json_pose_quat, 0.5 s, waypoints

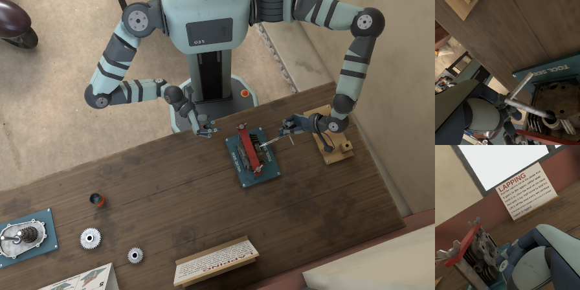R 378 -15 101, 28 95 -17, 96 -29 -1, 0, tips 17 37 67, 15 40 104, 5 37 62, -8 34 55. L 435 195 139, 19 -94 -28, 74 -5 67, 0, tips 12 -52 97, 19 -36 103, 4 -25 95, -9 -37 47. Base. Camera 834 -45 1335, -31 2 -95, 13 99 -2
{"right": {"position": [0.378, -0.015, 0.101], "rotation": [0.390, -0.615, -0.453, -0.514], "gripper": 0.000, "thumb": [0.017, 0.037, 0.067], "index": [0.015, 0.040, 0.104], "middle": [0.005, 0.037, 0.062], "ring": [-0.008, 0.034, 0.055]}, "left": {"position": [0.435, 0.195, 0.139], "rotation": [0.573, 0.704, 0.381, -0.176], "gripper": 0.000, "thumb": [0.012, -0.052, 0.097], "index": [0.019, -0.036, 0.103], "middle": [0.004, -0.025, 0.095], "ring": [-0.009, -0.037, 0.047]}, "base": [0.000, 0.000, 0.000]}

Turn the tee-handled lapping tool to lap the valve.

{"right": {"position": [0.378, -0.014, 0.101], "rotation": [0.389, -0.616, -0.453, -0.514], "thumb": [0.018, 0.037, 0.068]}, "left": {"position": [0.427, 0.206, 0.117], "rotation": [0.566, 0.803, -0.077, 0.172], "thumb": [0.019, -0.072, 0.082], "index": [0.014, -0.021, 0.094], "middle": [0.003, -0.023, 0.094], "ring": [-0.009, -0.036, 0.047]}}
